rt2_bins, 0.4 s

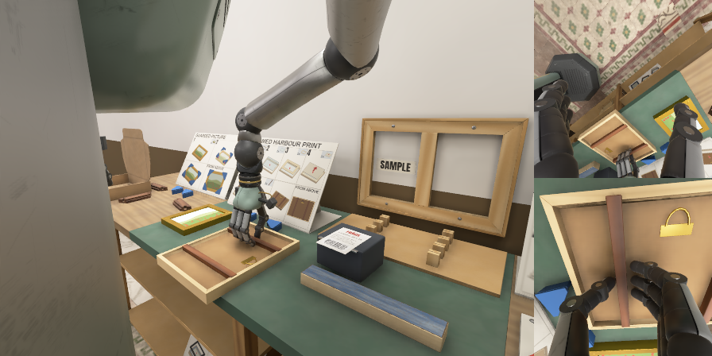R 548 -201 34, 0 0 -100, -58 81 0, 21, tips 0 -20 145, 23 19 147, 0 19 146, -23 18 146. L 549 186 191, 1 2 -100, 99 -15 1, 126, tips 0 84 140, 23 -82 142, 0 -83 142, -23 -82 142. Base. Camera -145 -124 368, 96 -17 -24, -18 -98 -2

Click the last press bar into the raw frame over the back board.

0 128 128 128 128 128 128 228 128 129 128 128 122 128 128 123 128 128 123 128 128 128 128 128 128 128 0 128 128 128 128 128 128 128 128 128 128 128 128 128 128 128
